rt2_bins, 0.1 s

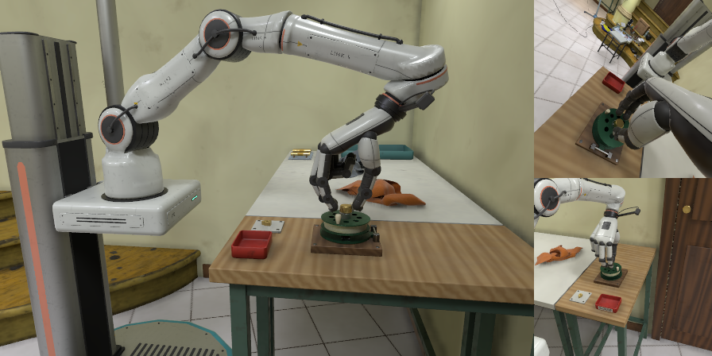R 608 -161 91, -1 0 -100, -100 1 1, 28, tips 21 42 176, 33 90 178, 9 91 178, -14 57 93, -30 56 85. Base. Camera 564 -911 310, -15 96 -22, 99 15 -2

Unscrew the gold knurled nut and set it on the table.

0 127 128 127 128 128 128 218 128 128 128 128 128 128 128 128 128 128 128 128 128 128 128 128 128 128
